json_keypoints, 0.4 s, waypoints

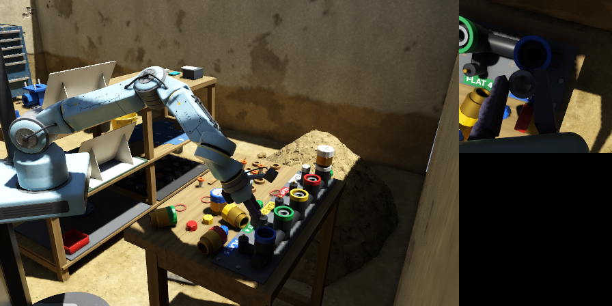R 626 -451 154, 50 -19 -85, -35 -94 1, 30. Base. Camera 341 -1201 674, 25 88 -41, 97 -26 3
{"arm": {"points": [565.8, -428.2, 255.2, 634.2, -427.8, 153.5, 617.0, -474.4, 153.8]}, "base": [0.0, 0.0, 0.000]}

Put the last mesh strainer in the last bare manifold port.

{"arm": {"points": [568.2, -437.6, 251.5, 636.5, -439.8, 150.0, 619.4, -483.6, 150.4]}, "base": [-0.2, 0.1, 0.000]}
